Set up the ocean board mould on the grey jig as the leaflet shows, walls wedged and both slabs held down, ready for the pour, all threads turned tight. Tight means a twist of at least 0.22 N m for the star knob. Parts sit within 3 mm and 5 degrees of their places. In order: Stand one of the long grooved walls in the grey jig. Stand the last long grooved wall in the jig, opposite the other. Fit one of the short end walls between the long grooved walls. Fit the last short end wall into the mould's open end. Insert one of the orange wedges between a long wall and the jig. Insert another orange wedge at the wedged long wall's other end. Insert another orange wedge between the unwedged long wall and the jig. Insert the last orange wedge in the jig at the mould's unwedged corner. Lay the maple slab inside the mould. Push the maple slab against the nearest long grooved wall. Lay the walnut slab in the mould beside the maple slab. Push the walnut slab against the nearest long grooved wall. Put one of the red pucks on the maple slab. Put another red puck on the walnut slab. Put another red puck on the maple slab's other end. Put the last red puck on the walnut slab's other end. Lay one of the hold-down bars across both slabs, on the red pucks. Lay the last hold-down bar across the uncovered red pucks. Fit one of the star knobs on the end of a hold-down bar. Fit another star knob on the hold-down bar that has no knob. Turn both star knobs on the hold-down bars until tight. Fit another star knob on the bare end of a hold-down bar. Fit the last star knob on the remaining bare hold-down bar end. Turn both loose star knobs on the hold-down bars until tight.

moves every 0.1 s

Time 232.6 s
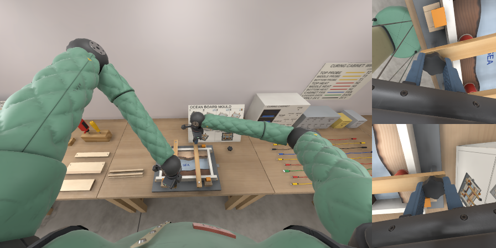C547 R516682382500600500491500600032e631611331 L483682311500600500544500590032e414537363 E500546

R501499498500523500500
hold
hold
hold
R501498498500500500514 L500499499500500500514
hold
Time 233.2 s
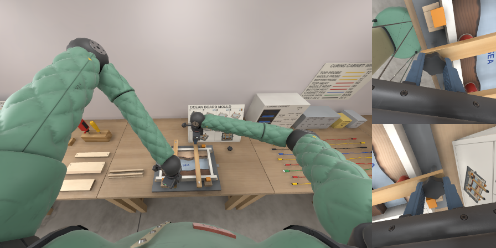C547 R515682382500600500505500600032e630613330 L483682311500600500544500590032e414537363 E500546

hold
L500499499
R498499499500489500500e496494506 L500499499500490500500e486508498
R498499499500467500500 L499499499501467500500
R498499500501449500500 L497500498501449499500
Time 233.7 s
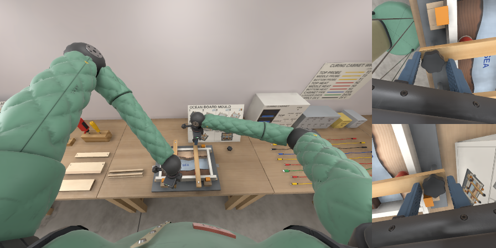C547 R515682382499600500493500600046e630611332 L482682311499600500534500594046e406542362 E500546

R498499499501442500500 L497500498500443499500
R499498498500441499500e497480513 L498500498500441500500
R499498499500442499500 L500499498500442500500
R500498499500442500500 L501499498501442500500
R500499498500442500500e496482511 L501499499501443500500
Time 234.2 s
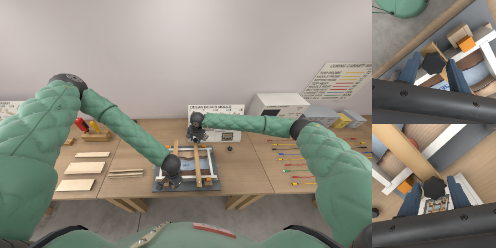C547 R516682382500600500406500533046e631601337 L483682311500600500427500568046e384565353 E500546

R501498499500442500500 L500500499500443500500
R500498500500442500500 L500500499500442500500
R499498499500442500500 L499500499501442500500
R499499498500442500500e494484510 L499499499501442500500
R500498499500441500500 L500499498501441500500
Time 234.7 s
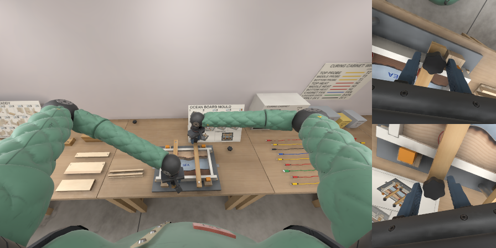C547 R516682382500600500425500433046e630591341 L483682311500600500405500469046e369586341 E500546

R501498499500442500500 L500499498501442500500
R500499499500442500500e493485509 L501500499500442500500e484531477
R500499499500442500500 L501500499500443500500
R500498499500442500500 L500499499501443500500
R501498499500441500500 L500499498501441500500e489530476
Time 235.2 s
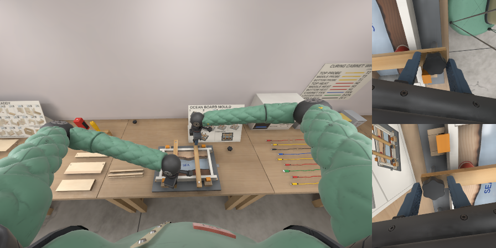C547 R516682382500600500512500401046e628582345 L483682311500600499470499405046e361604329 E500546

R500498499500443500500 L500499498501442500500
R500499499500441499500e489485510 L500500499500441500500
R500499498500442499500 L500500499500442500500e494527477
R500498499500442500500 L501499499501442500500
R500499499500442500500 L501499499501442500500
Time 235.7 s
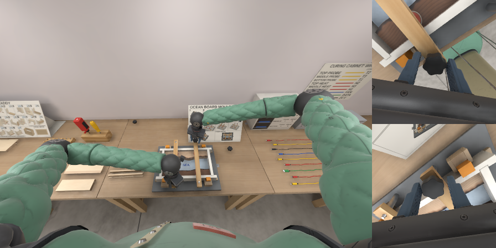C547 R516682382500600500596500472046e626574349 L483682311500600500576500435046e359619316 E500546

R501499499500444500500 L501499499501444500500e498525477
R500498499500451500500 L500499498500451500500
R500498499500462500460 L500499499500462500460
R500499499500480500460 L500500499501480500460
R501499499500494500460 L501499499501494500460
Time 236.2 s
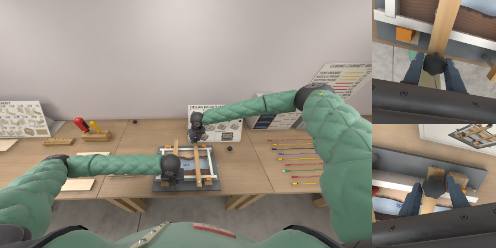C547 R516682382500600500589500546033e624569351 L483682311500600500600500506032e358630306 E500546

R501499499500499500467 L500499499500500500490
L500499499500501500490
L500499499500501500490
R500499499500509499500e496502502 L500499499500509500500
R500499499500531500500 L500499499500531500500
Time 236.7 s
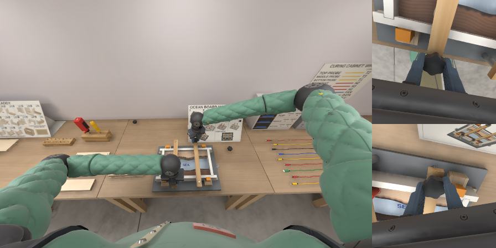C547 R516682382500600500593500538032e624569351 L483682311500600500600500497032e358630306 E500546

R500499499500550500500 L500499499500550500500e500473526
R501499499500558500500e501515497 L500499499500558500500
R501499499500559500500 L500499499500559500500
R501499499500559500500 L500499499500559500500e503468527
R501499499500558500500 L500499499500558500500
